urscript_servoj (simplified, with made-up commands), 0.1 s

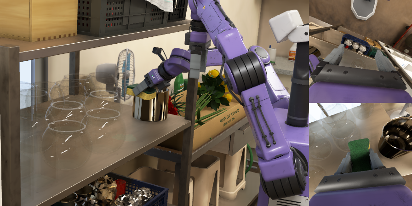R joints 144 40 58 103 54 89 52, 602 -226 154, 72 -26 -65, -35 -94 -1, 51. L joints 157 8 72 65 32 -145 118, 359 4 295, 0 0 -100, 0 100 0, 94. Torso joints 785. Camera 81 1527 607, 25 -93 -26, -96 -27 6
right: servoj([2.5081, 0.7047, 1.0099, 1.7927, 0.9473, 1.5611, 0.9057])
right: rq_move(118)
left: servoj([2.7336, 0.1328, 1.2488, 1.1428, 0.5505, -2.5373, 2.0511])
left: rq_move(0)
set_torso([0.785])

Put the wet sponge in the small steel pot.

right: servoj([2.5458, 0.7055, 0.9309, 1.7313, 0.8945, 1.6470, 0.9273])
right: rq_move(125)
left: servoj([2.7326, 0.1317, 1.2484, 1.1411, 0.5503, -2.5380, 2.0506])
